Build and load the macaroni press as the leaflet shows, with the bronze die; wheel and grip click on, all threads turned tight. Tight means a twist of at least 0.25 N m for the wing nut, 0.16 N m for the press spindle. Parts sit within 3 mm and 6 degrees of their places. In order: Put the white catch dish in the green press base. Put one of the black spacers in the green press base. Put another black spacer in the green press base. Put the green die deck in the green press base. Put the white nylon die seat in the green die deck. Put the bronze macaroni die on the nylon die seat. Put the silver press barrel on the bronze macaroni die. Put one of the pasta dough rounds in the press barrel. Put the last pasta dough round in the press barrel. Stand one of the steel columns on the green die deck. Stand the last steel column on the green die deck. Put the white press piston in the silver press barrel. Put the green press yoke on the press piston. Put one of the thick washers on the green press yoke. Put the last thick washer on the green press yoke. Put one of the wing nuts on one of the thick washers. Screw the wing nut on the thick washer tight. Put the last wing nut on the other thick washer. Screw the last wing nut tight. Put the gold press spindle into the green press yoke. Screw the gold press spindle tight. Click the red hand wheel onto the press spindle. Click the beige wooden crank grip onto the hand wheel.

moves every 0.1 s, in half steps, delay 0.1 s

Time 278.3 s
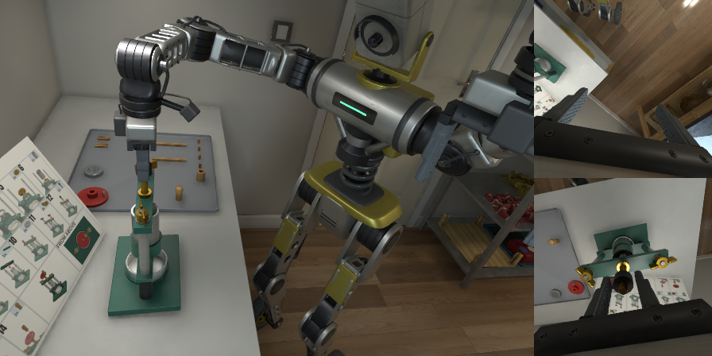C534 R460608394500600500535500406038e469562465 L568553326500600500569500428110e627524360

hold
hold
R499500501501508499500
R499500501500544500500e501490499
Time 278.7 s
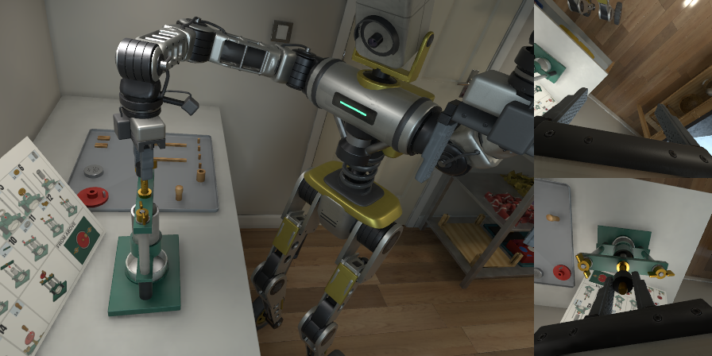C534 R460608394500600500553500415029e469563465 L568553326500600500569500428110e627524360

R499502501501586501500
R500502500501606501500
R500502500500610500500
R500502500500610500500
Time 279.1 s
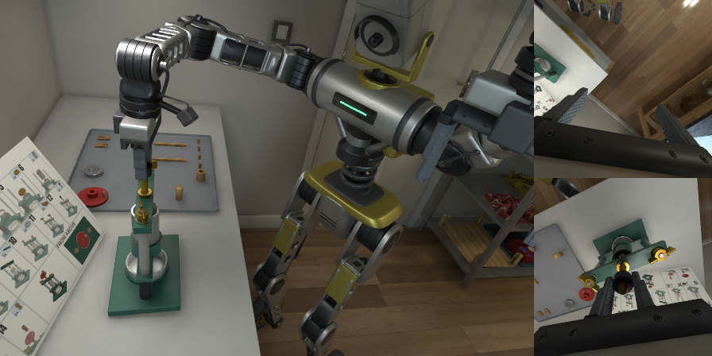C534 R460608394500600500495500400029e469561465 L568553326500600500569500428110e627524360

R500500500501610501500
R500500500501610501500
R500500500500612500500
R500500500500612500500e503488500
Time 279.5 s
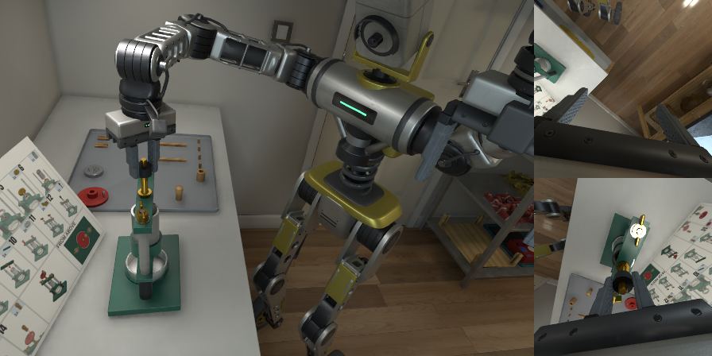C534 R460608394500600500424500435029e469560465 L568553326500600500569500428110e627524360

R500500500501610501500
R500500500501610501500
R499500499501610501500
R499500499501610501500
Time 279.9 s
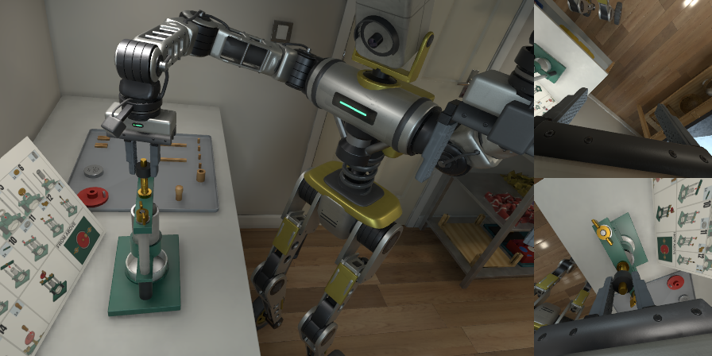C534 R460608394500600500400500510029e470559465 L568553326500600500569500428110e627524360

R497500500501612501500
R497500500501612501500
R497500500501610501500
R497500500501610501500e504486499
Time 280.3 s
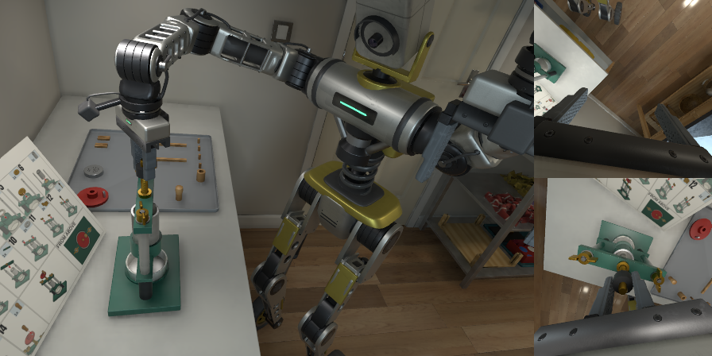C534 R460608394501600500439500579029e470558465 L569553326500600500569500428110e627524360

R497500500501608501500
R497500500501590501500
R497500500501570501500
R497500500501560501500
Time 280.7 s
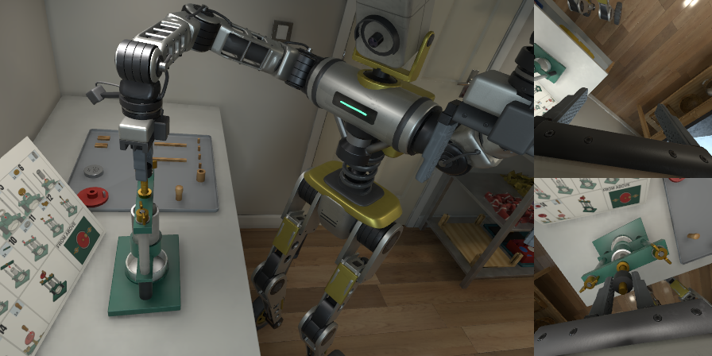C534 R460608394501600500504500600029e471555465 L569553326500600500569500428110e627524360

R497500500501558501500
R497500500501558501500
R499500501500560500500
R500500500500562500500
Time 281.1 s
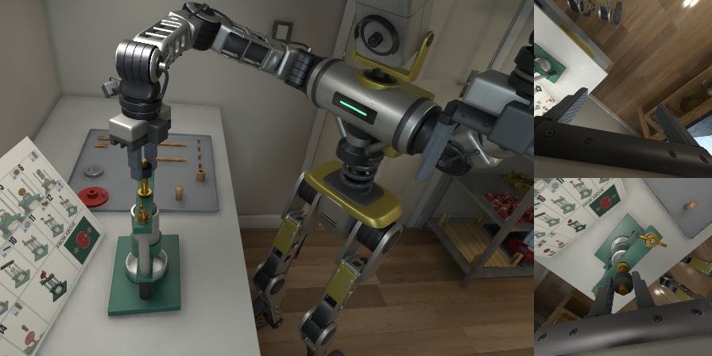C534 R460608394500600500543500590030e471555465 L568553326500600500569500428110e627524360

R500500500500562500500
R500500500500562500500
R500500500500558500500
R500500500500538500500
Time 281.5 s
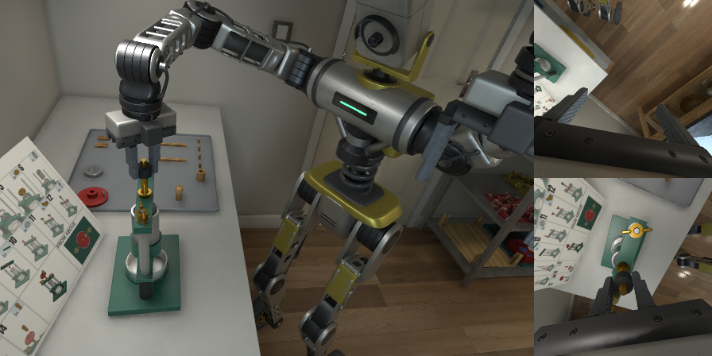C534 R460608394500600500576500565030e471554465 L568553326500600500569500428110e627524360

hold
hold
hold
R499500501500506500510
R499500501500506500509
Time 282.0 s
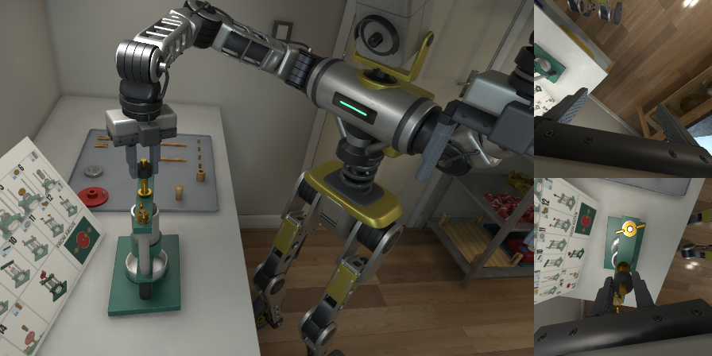C534 R460608394500600500582500557029e471553465 L568553326500600500569500428110e627524360

hold
hold
R501490499
R501474499e507482496
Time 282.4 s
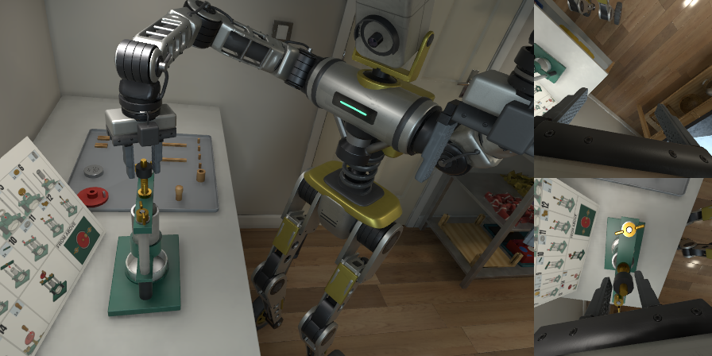C534 R460608394500600500583500555038e471553465 L568553326500600500569500428110e627524360

R493458507500494500500
R478450524501488501500
R461472543504480502500
R445522561506470503500
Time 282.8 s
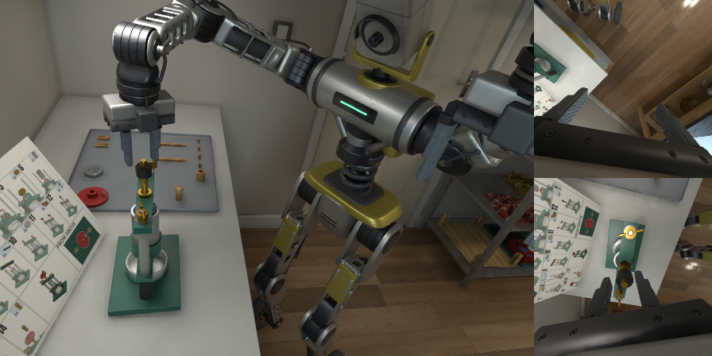C534 R458601396499600500581500558038e472549466 L569553326500600500569500428110e627524360

R433562572504464504506
R431574575504464504500
R433572575504464504500
R435572574504464504500
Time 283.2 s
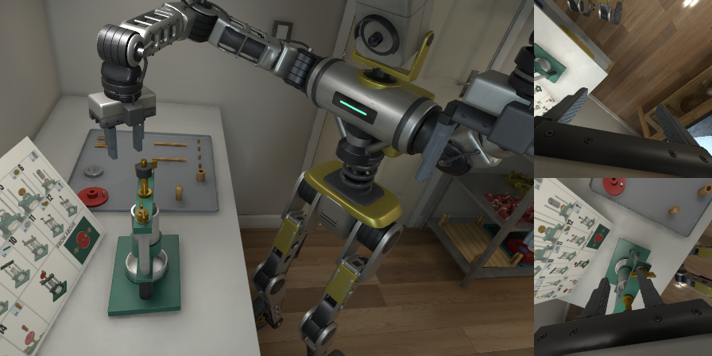C534 R445610410496600503565500576044e467554478 L568553326500600500569500428110e627524360

R433572572503464506500
R433574572503464506500
R433572572503464506500
R432572571503464506500
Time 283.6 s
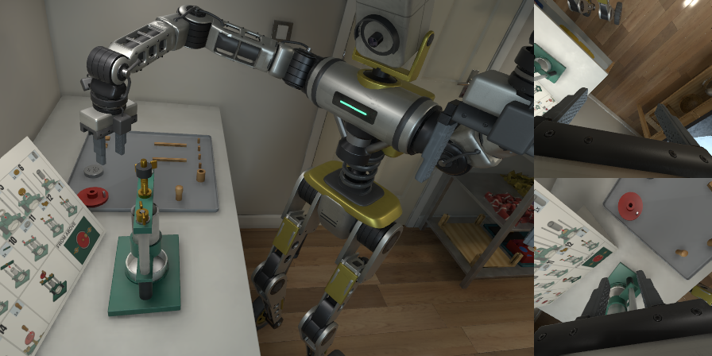C534 R431625426492600504542500591044e464562489 L568553326500600500569500428110e627524360

R432572571501464507500e498528538
R433572572501464507500
R435572571501464507500
R438574565500466506500
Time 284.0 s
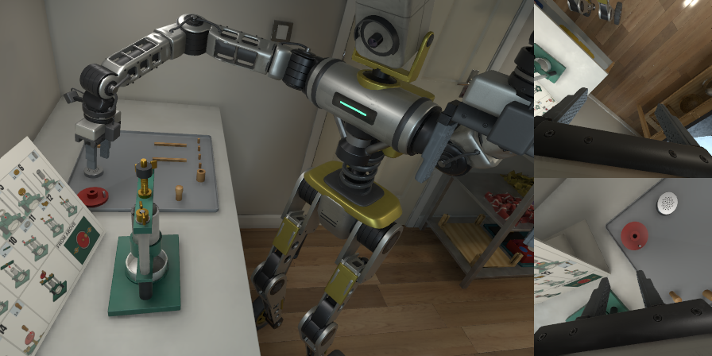C534 R416641441487599502517500599044e463569498 L568553326500600500569500428110e627524360

R448576553500472506500
R462576539500480503500
R478574524500488503500
R490568510500494503500
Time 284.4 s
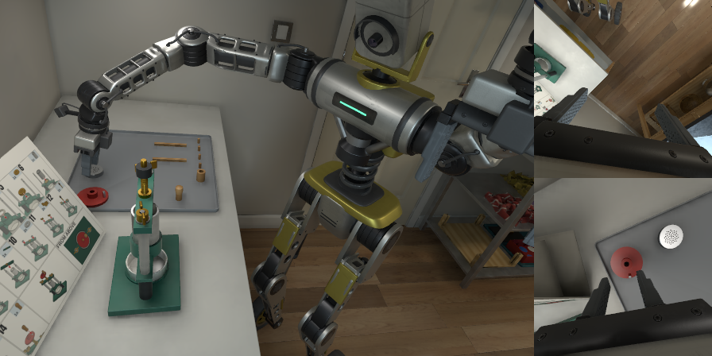C534 R405659454484599499496500600044e463580499 L568553326500600500569500428110e627524360

R497558503
R500546500500498500500
R500530500
R500514500
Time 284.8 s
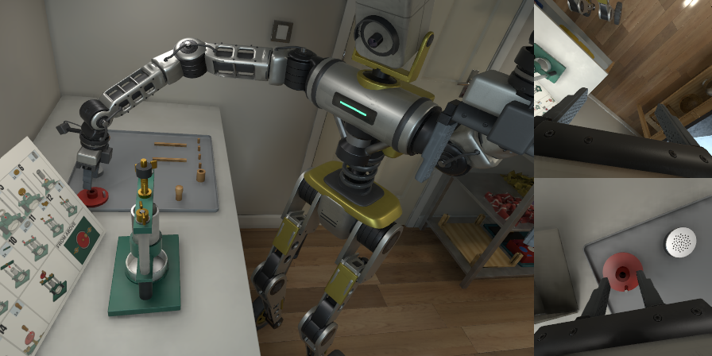C534 R404670455483598499493500600044e463584497 L568553326500600500569500428110e627524360

hold
hold
R499512499
R499524499500502500500
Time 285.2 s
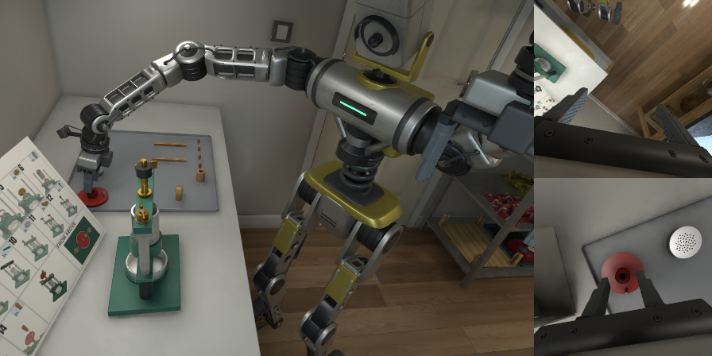C534 R404672454483598499493500600044e463585496 L568553326500600500569500428110e627524360

R500530497
R500530497
R500526500
R500518500
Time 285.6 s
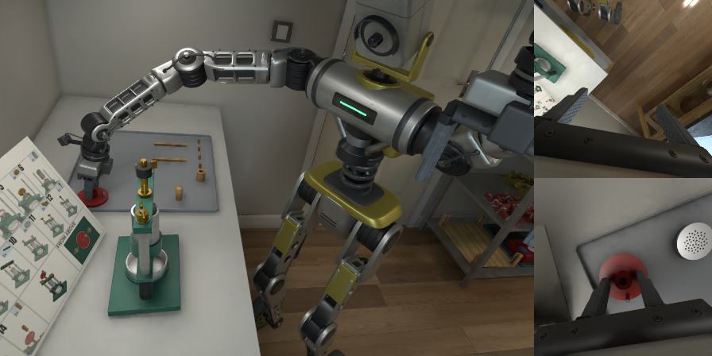C534 R404678454483599499494500600044e464589493 L568553326500600500569500428110e627524360

R500508500
hold
hold
R500500500500500500460
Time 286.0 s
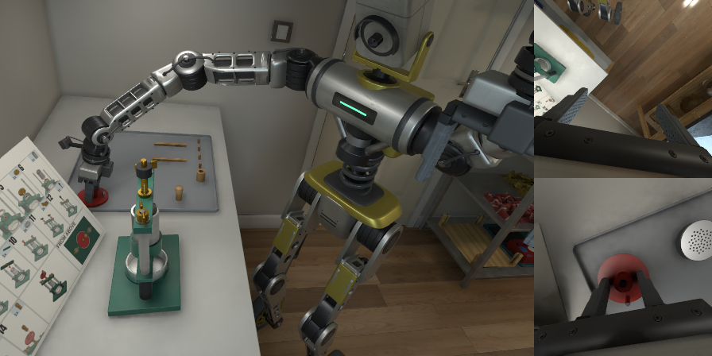C534 R404680454483598499494500600044e464591492 L568553326500600500569500428110e627524360

R500500500500500500460
R500500500500500500473
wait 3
R500480500
R500456500
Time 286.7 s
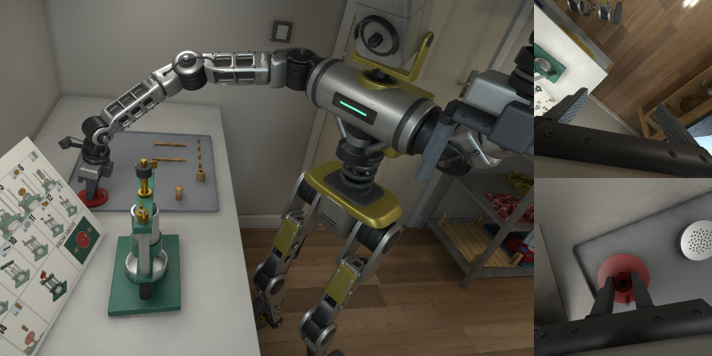C534 R404680454483598499494500600027e464591492 L568553326500600500569500428110e627524360

R497424500
R500400500e497438531
R501380499e498432535
R503372497500498500500
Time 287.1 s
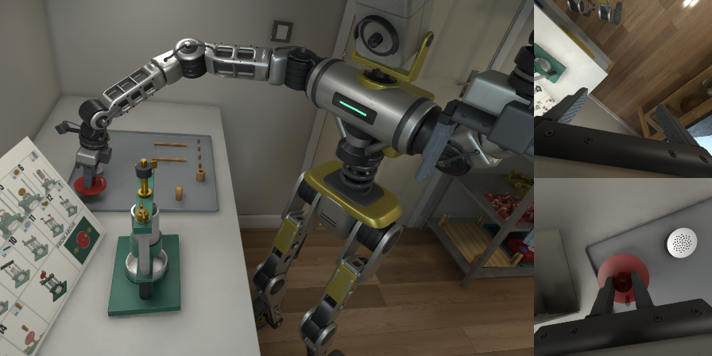C534 R404665454482598499494500600027e463582498 L568553326500600500569500428110e627524360

R510370490501492499500
R519372479501482499500
R533382460500468500500
R548394443500456500500
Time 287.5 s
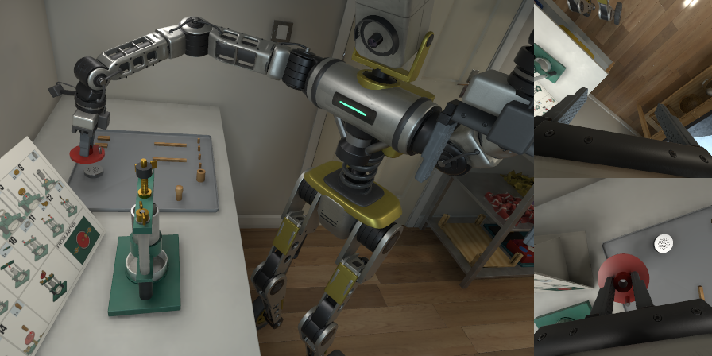C534 R406638452483598498488500599027e464570504 L568553326500600500569500428110e627524360

R562410429500444500500
R572424419500436500500
R577432415500432497500e502468473
R578436414500432497500e502468465
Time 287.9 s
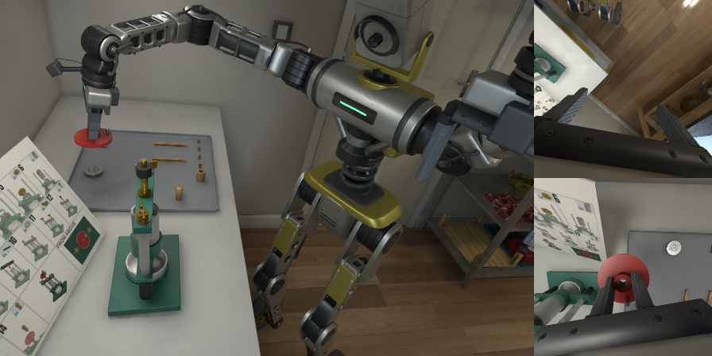C534 R418618438484598492450499587027e465563504 L568553326500600500569500428110e627524360

R580436413500430500500e502470456
R580438413500430500500e504474449
R580436413499430499500e505472442
R581436414499430499500
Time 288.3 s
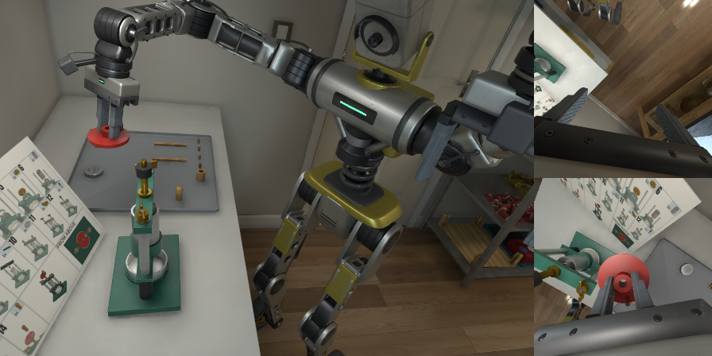C534 R435605419491599486414499551027e466556494 L568553326500600500569500428110e627524360

R580436415500430500500
R578442417500430500500
R568466426500438500500
R555496442500452500500
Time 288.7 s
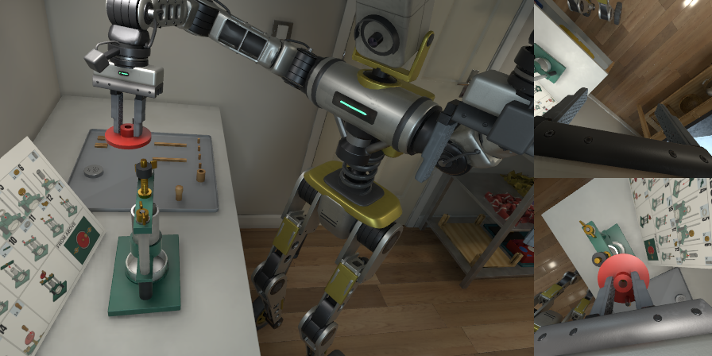C534 R452591401500599483400500501027e468551479 L568553326500600500569500428110e627524360

R532522467499472499500
R512532489
R500524500
hold
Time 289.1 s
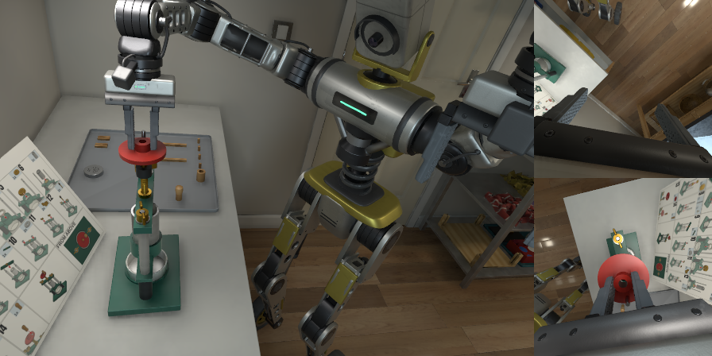C534 R460594393504598483403500478027e469553472 L568553326500600500569500428110e627524360

hold
hold
R501506501
R503512503
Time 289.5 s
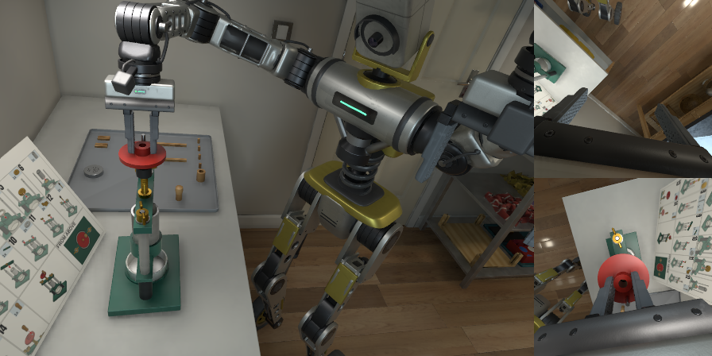C534 R460596393504598483402500478027e469553473 L568553326500600500569500428110e627524360

R501516501
R499514501
R499516501
R500518500
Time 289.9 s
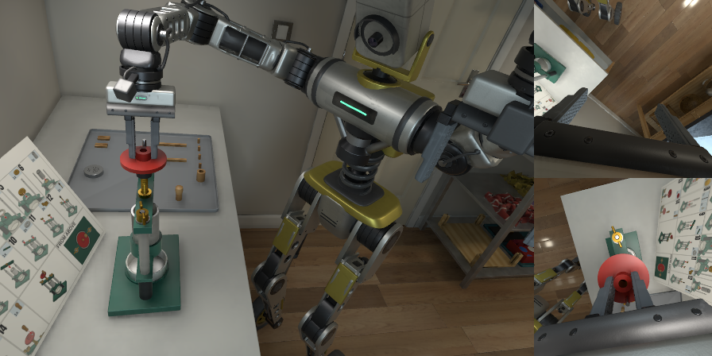C534 R460598393504598483402500478027e468554473 L568553326500600500569500428110e627524360

R500520500
R500520500
R500524500
R500532500
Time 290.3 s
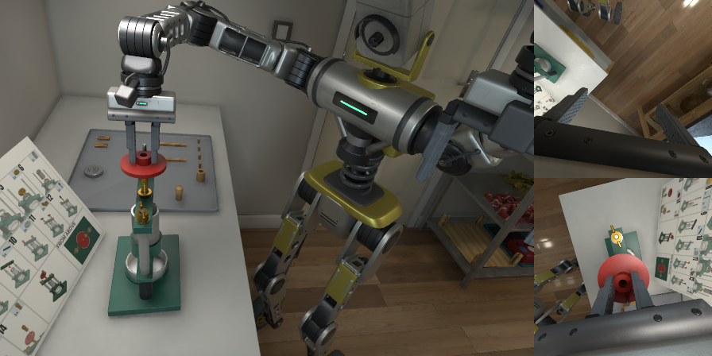C534 R460601393503598482402499478027e468556474 L569553326500600500569500428110e627524360

R500542500
R499548501
R499548501
hold
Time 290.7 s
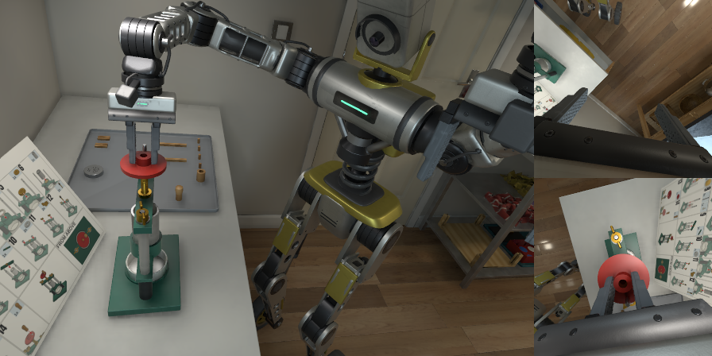C534 R460601393503598481402499479027e467556474 L569553326499600500569500428110e627524360

hold
R500534500
R500520500e503496494
R500506500
R500496500
R500492500
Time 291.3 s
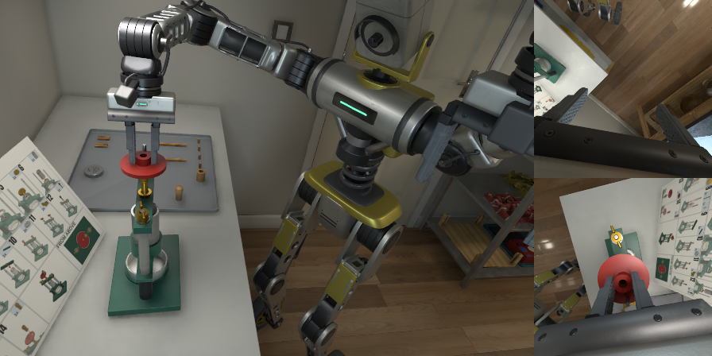C534 R460601393504598482402500479027e468555474 L569553326500600500569500428110e627524360

hold
hold
R500494500501500501510
hold
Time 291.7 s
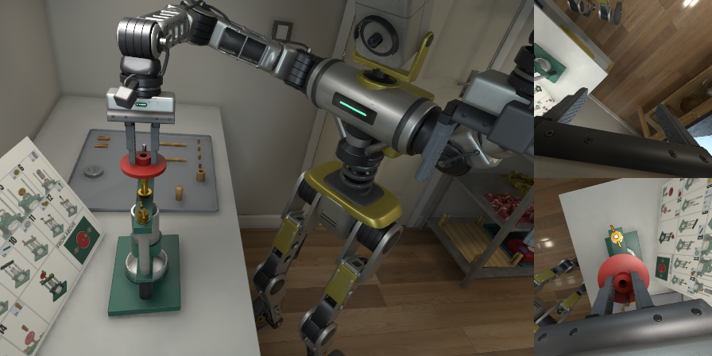C534 R460601393504598483402500478027e468555474 L568553326500600500569500428110e627524360

hold
hold
R500500500
R501482501
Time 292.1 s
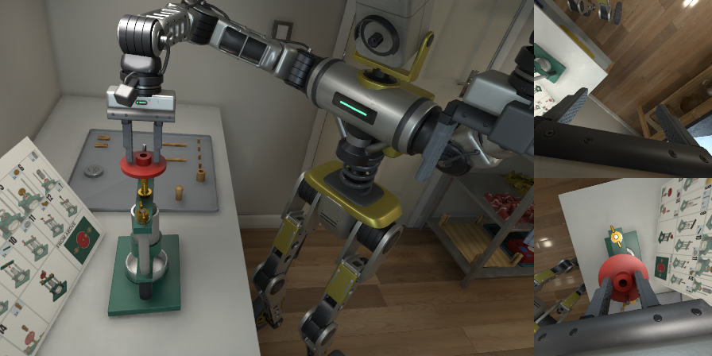C534 R460600393503599483402500478037e468554473 L568553326500600500569500428110e627524360

R501462504
R502454528500508500500
R503462558503516500500
R502502586506522500500
